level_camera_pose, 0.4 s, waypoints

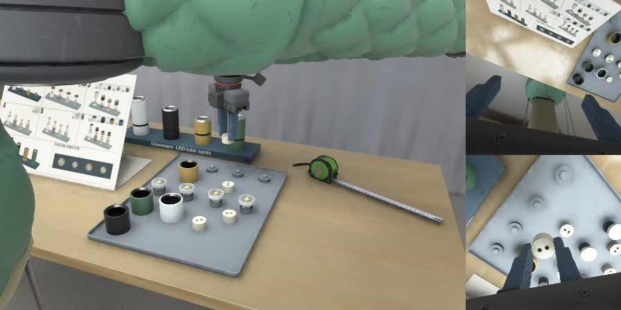R -8 372 917, 0 100 0, 59 0 -81, 29. L -438 29 852, 0 100 0, 99 0 -16, 110. Camera 511, 1 43 90, 100 -1 0
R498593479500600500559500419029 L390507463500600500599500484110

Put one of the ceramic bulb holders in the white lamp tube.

R472581504500600500572500430018
